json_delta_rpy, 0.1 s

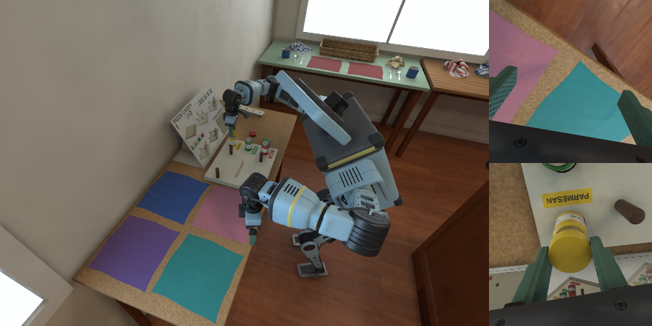R 549 -272 915, 0 0 -100, 26 97 0, 41. L 483 353 973, 0 0 -100, 0 100 0, 110. Base. Camera 546 836 1749, -5 -72 -69, -100 4 3

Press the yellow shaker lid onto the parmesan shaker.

{"right": {"position": {"x": 0.0, "y": 0.1, "z": -2.6}, "grip": 0.29}}
